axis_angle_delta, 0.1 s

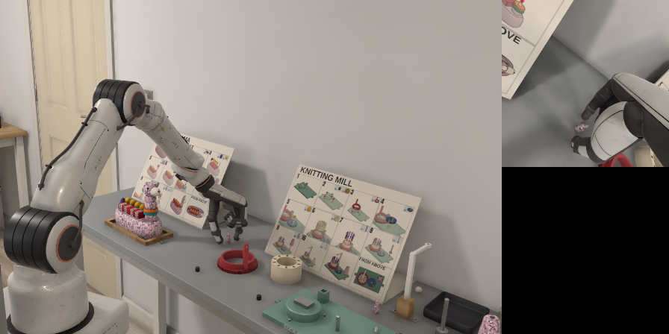R 762 -79 846, -11 -14 -98, 80 -61 0, 21, tips 22 36 177, 22 96 178, 9 61 105, -14 57 94, -30 56 84. Base. Camera -669 -732 1552, 89 36 -29, 39 -92 3

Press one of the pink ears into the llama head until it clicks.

position: 0.0 0.0 0.0; gripper: 1.6; thumb: 0.0 0.5 0.0; index: 0.0 -0.4 0.0; middle: 0.0 0.0 0.0; ring: 0.0 0.0 -0.1; little: 0.0 0.0 -0.1
